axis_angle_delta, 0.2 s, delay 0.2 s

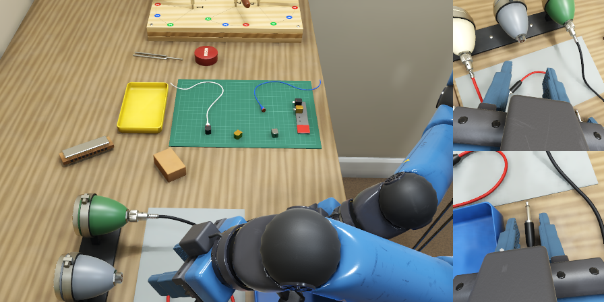R 492 90 19, 74 -7 -67, -10 -100 0, 30. L 642 185 143, 59 -39 -71, -55 -84 0, 44. Base. Camera 593 554 709, -3 -71 -70, -100 4 0

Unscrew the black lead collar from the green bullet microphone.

right position: 0.0 0.0 0.0; rotation: 0.61 0.52 0.60 0.1; gripper: 0.0
left position: 0.0 0.0 0.0
base: 0.0 0.0 0.0
